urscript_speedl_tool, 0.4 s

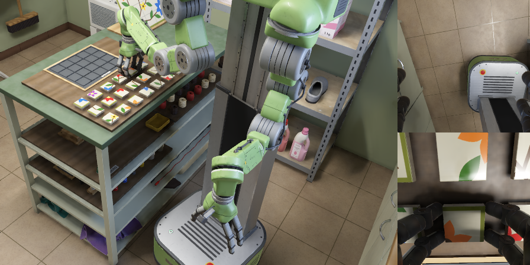R -218 1000 1529, 1 100 0, -54 0 -84, 46, tips 18 -30 147, 18 31 146, -18 31 146, -18 -30 146. L 134 984 700, 0 100 0, -72 0 69, 126, tips 18 74 147, 18 -74 147, -18 -74 147, -18 74 147. Base. Camera 1034, 5 66 75, 100 -8 0

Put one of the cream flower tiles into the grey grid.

speedl(in_tool([-0.001, 0.002, -0.031, 0.00, -0.01, 0.01]), a=5) # right
rq_move(202) # right
set_thumb([0.000, 0.037, -0.011]) # right
set_index([0.000, -0.052, -0.016]) # right
set_middle([0.000, -0.053, -0.016]) # right
set_ring([0.000, 0.049, -0.016]) # right
speedl(in_tool([0.000, 0.000, 0.000, 0.00, 0.00, 0.00]), a=5) # left
rq_move(0) # left
set_thumb([0.000, 0.000, 0.000]) # left
set_index([0.000, 0.000, 0.000]) # left
set_middle([0.000, 0.000, 0.000]) # left
set_ring([0.000, 0.000, 0.000]) # left
set_base([0.000, 0.000, 0.000])
